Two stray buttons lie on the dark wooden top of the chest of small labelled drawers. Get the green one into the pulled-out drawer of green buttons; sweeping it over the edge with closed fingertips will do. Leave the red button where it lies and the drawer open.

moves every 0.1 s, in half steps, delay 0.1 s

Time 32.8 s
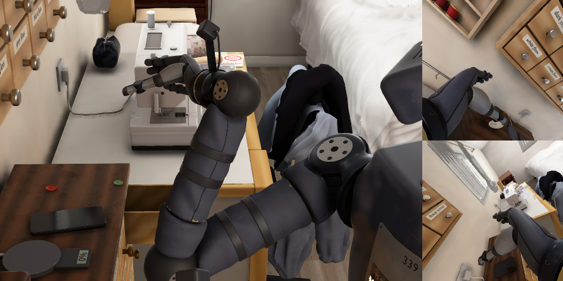C527 R467612528406525523523498597096t515488623i521606624m504606625r487607622l472604602e483676479 L457619386450513586587502550096t515512623i521394624m504394625r487393622l472396602e544683355

hold
Rm500498500
Ri498500500m500481499r500489501l500498501
Ri496500500m500456485r500458494l502476507
Ri495500500m502445462r502437467l506446496
Rm502458456r503449447l507439468
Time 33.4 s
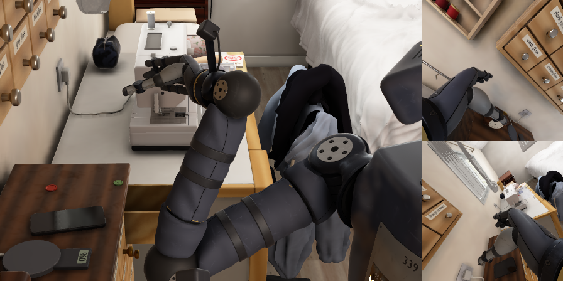C527 R467612527406525523523498597081t515488623i517606624m504562610r488563614l474577609e483676479 L457619386450513586587502550096t515512623i521394624m504394625r487393622l472396602e544683355

Ri498500500m502482469r502476456l505461455
Rr501496479l501489465
Rm500499494l500501483
Rt500501500i500499500m500500495r500501495
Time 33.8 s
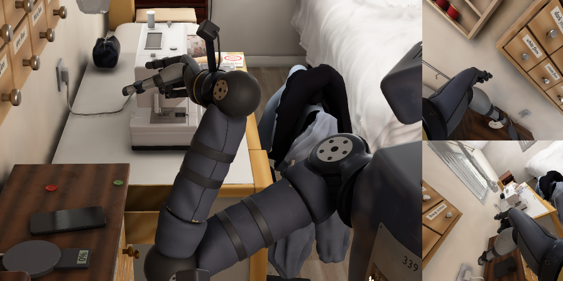C527 R467612527406525523523498597072t515488623i516605624m506544578r490539570l478539563e483676479 L457619386450513586587502550096t515512623i521394624m504394625r487393622l472396602e544683355

R499502503t500505501i500496501l501500497
R498506505501498497500t500506501i500495501
R498516513501498493500t500509501i500491501
R496526521499496489500
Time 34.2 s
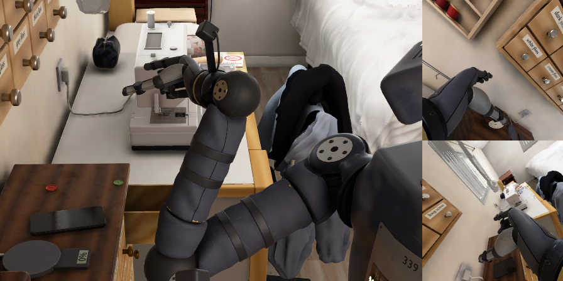C527 R467614529406527522522497597062t515494624i516599625m506544574r490540566l479539560e483677480 L457619386450513586587502550096t515512623i521394624m504394625r487393622l472396602e544683355

R492532527498494485500t500506500i500494500
R492538530499494482500t499505500i499495500
R490542531500494479500t499505500i499495500
R490542531500492479500t500505500i500494500
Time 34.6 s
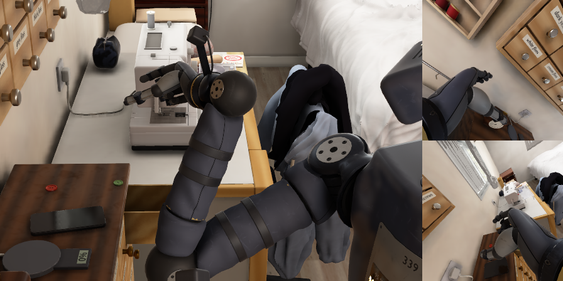C527 R465622535410539518517495598050t515502624i515591625m506544574r490540566l479539560e483680483 L457619386450513586587502550096t515512623i521394624m504394625r487393622l472396602e544683355

R491542533499492482500t500505500i500495500
R491542533499494482500t500505500i500495500
R491542533500494479500t500505500i500495500
R488540532500494479500t500504500i500495500
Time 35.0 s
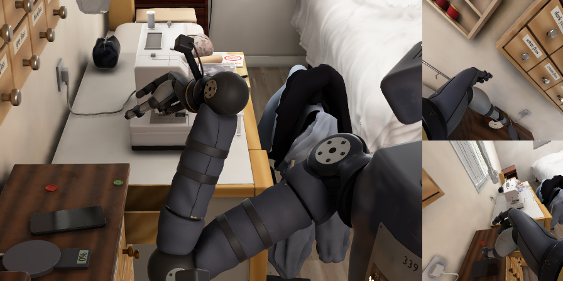C527 R463632542416552513511494599041t515508624i515584625m506544574r490540566l479539560e483683486 L457619386450513586587502550096t515512623i521394624m504394625r487393622l472396602e544683355

R488542532499494482500t500504500i500495500
R491542533499492482500t500504500i500495500
R491542533498492480500t500504500i500495500
R490542531500494479500t500504500i500495500
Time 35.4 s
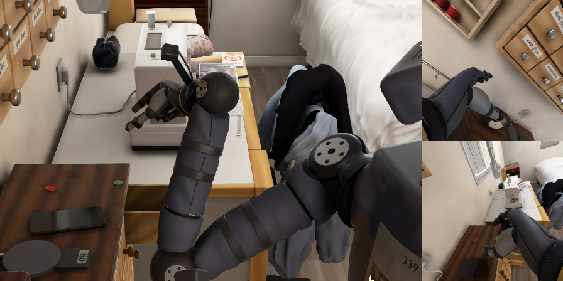C527 R461642548423564508504493600033t515512624i515578625m506544574r490540566l479539560e484686491 L457619386450513586587502550096t515512623i521394624m504394625r487393622l472396602e544683355

R490542531501494481500t500504500i500495500
R488542532499494482500t500504500i500495500
R488542532498494480500t501504500i500495500
R490542531500492479500t501504500i500495500
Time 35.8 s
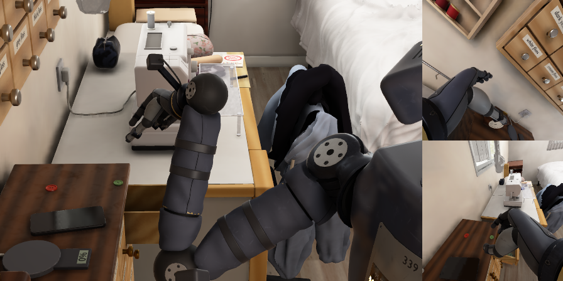C527 R459651555433574504498493600026t515517624i515572625m506544574r490540566l479539560e485689495 L457619386450513586587502550096t515512623i521394624m504394625r487393622l472396602e544683355

R490544531501492481500t500504500i500495500
R490544531499494482500t500504500i500495500
R490544531499494482500t500504500i500495500
R490544531501494481500t500504500i500495500
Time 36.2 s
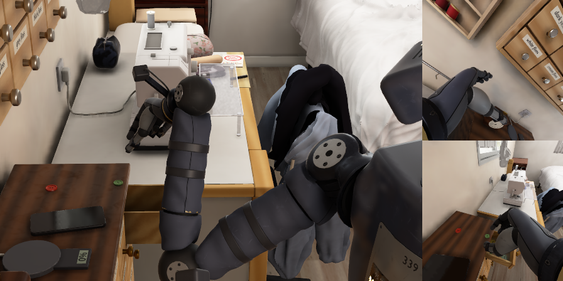C527 R457661562444583500492495600019t515522624i516567626m506544574r490540566l479539560e487693499 L457619386450513586587502550096t515512623i521394624m504394625r487393622l472396602e544683355

R489544529501494481500t500505500i500495500
R489544529498494480500t500505500i500495500
R489544529499492482500t500505500i500494500
R490544526499492482500t500505500i501494500
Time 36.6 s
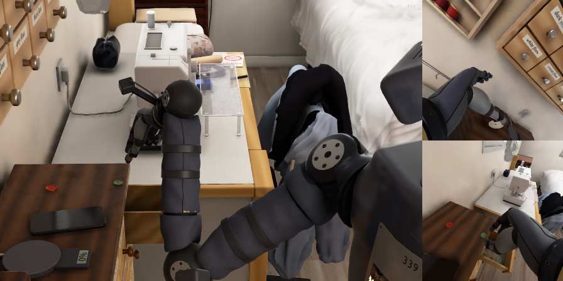C527 R455671568457590497486496599010t515527624i516561626m506544574r490540566l479539560e489696504 L457619386450513586587502550096t515512623i521394624m504394625r487393622l472396602e544683355

R492538523500494484500t500505500
R494532517501496486500t499505500i500497500
R496524514501496490500t500505500
R498514508499498494500t500505500
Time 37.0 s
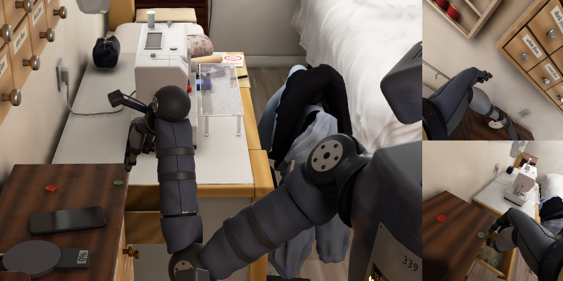C527 R453678572466594496482498598003t515532624i516556626m506544574r490540566l479539560e490698506 L457619386450513586587502550096t515512623i521394624m504394625r487393622l472396602e544683355

R498506505t500501500
R498502501t500505498i501495498m500500499r500500499l500500499
Rt500502500i500500499m501500500r500499500
Rt500502500i500501500m500500501r500500501
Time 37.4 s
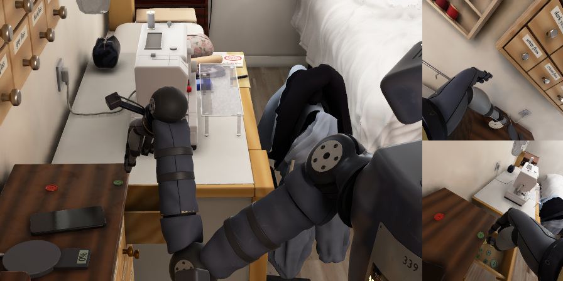C527 R453680573468595495482499598000t515537624i516553625m506544574r490540566l479539560e491698507 L457619386450513586587502550096t515512623i521394624m504394625r487393622l472396602e544683355

Rm500500501r500500501
R496504500
R484508500501498502500
R475512500
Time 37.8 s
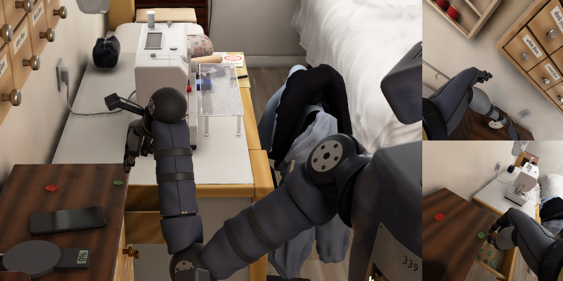C527 R452680573468594495481499598000t515537624i516556625m506544575r490540566l479539559e491699507 L457619386450513586587502550096t515512623i521394624m504394625r487393622l472396602e544683355

R470516500500498500500
R468520500500496500500
R466520501501496502500
R472520499
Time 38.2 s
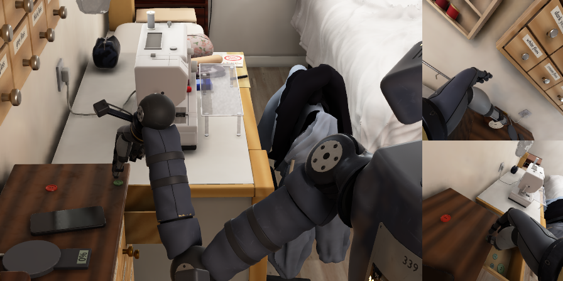C527 R445685573467594495479498598000t515537624i516556625m506544575r490540567l479539559e492699505 L457619386450513586587502550096t515512623i521394624m504394625r487393622l472396602e544683355

R479522500501498502500
R488522500
R497520499
R505514502
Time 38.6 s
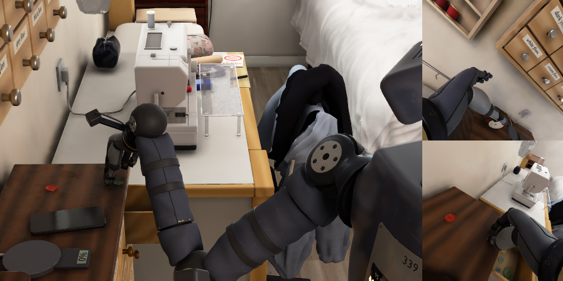C527 R442689573466594495478497597000t516538624i516556625m506544575r490540567l479539559e493701504 L457619386450513586587502550096t515512623i521394624m504394625r487393622l472396602e544683355

R510510501
R518510504
R532510505t496499500
R543508503500500496500t495498501
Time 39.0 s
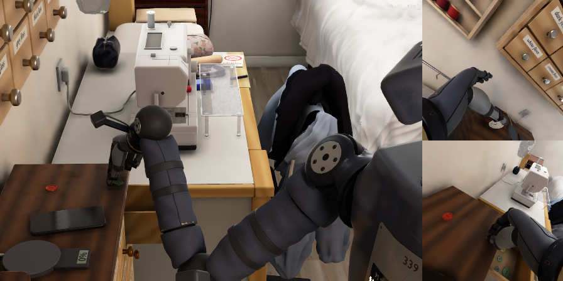C527 R444689573466594495478497597000t518539624i517555625m506544575r490540567l479539559e494702504 L457619385450513586587502550096t515512623i521394624m504394625r487393622l472396602e544683355

R546508504t494498501i499502501
R537506505t494497501
R525506504
R514504501
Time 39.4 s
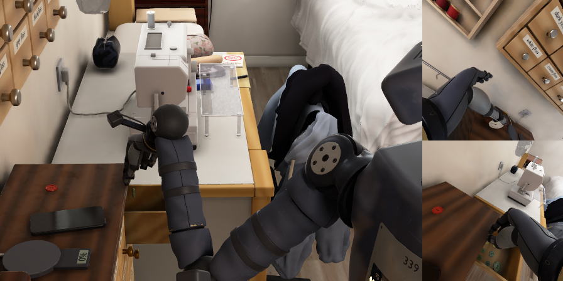C527 R453689574467594495478497597000t514538624i516555626m506544575r490540567l479539559e496704505 L457619386450513586587502550096t515512623i521394624m504394625r487393622l472396602e544683355

Rt501499500
R502502499499500498500t502500500i499502500
hold
Rt502501500
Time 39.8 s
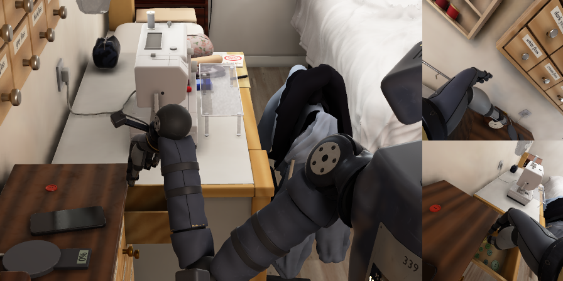C527 R454689574468594495478498597000t514537625i516556626m506544575r490540567l479539559e496705505 L457619386450513586587502550096t515512623i521394624m504394625r487393622l472396602e544683355

hold
hold
R505486502t500498500i499504500
R510470501t500489500i498514500
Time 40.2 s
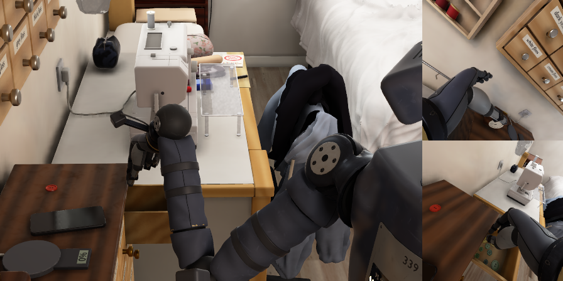C527 R454688574468595495478498597000t515538625i516557626m506544575r490540567l479539559e496704505 L457619386450513586587502550096t515512623i521394624m504394625r487393622l472396602e544683355

R515448503t500481500i499520500
R520434503t500475500i499523500
R522430502t500476500i500522500
R519436501
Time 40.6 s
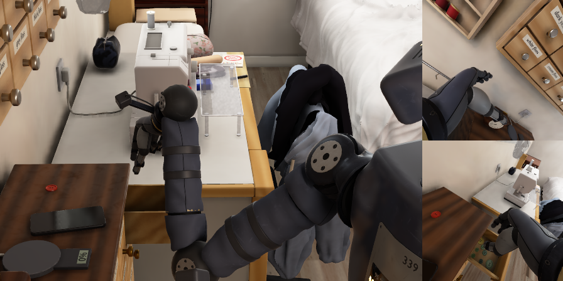C527 R458675574468595495478498598035t515513625i515582626m506544575r490540567l479539559e490697512 L457619386450513586587502550096t515512623i521394624m504394625r487393622l472396602e544683355

R514452501
R510470501
R504486500
Re495494496
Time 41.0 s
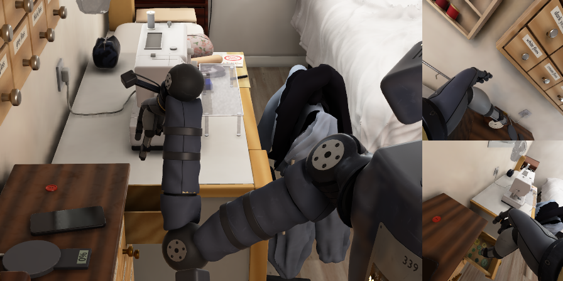C527 R460668574468595495478498597047t515505625i515590626m506544575r490540567l479539559e487693515 L457619386450513586587502550096t515512623i521394624m504394625r487393622l472396602e544683355

hold
hold
hold
hold
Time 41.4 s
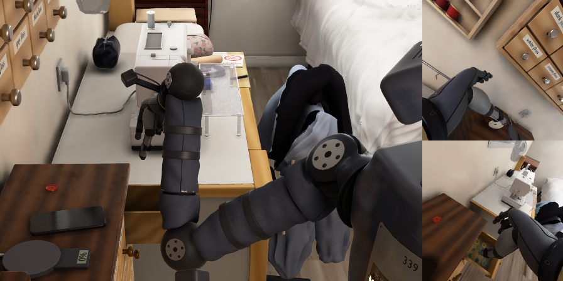C527 R460668574468595495478498597047t515505625i515590626m506544575r490540567l479539559e486692515 L457619386450513586587502550096t515512623i521394624m504394625r487393622l472396602e544683355

hold
hold
hold
hold
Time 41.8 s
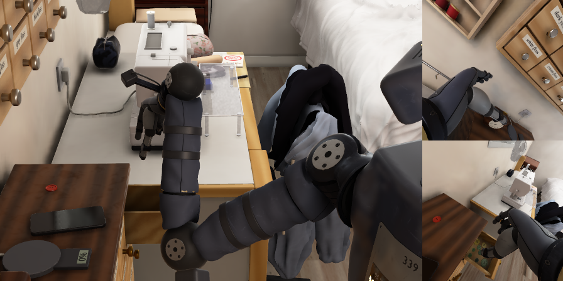C527 R460668574468595495478498597047t515505625i515590626m506544575r490540567l479539559e486692515 L457619386450513586587502550096t515512623i521394624m504394625r487393622l472396602e544683355

hold
hold
hold
hold
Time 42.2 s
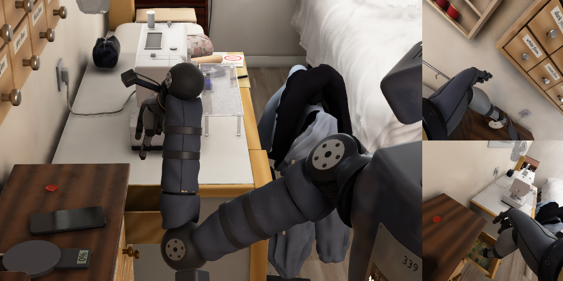C527 R460668574468595495478498597047t515505625i515590626m506544575r490540567l479539559e486692515 L457619386450513586587502550096t515512623i521394624m504394625r487393622l472396602e544683355

done
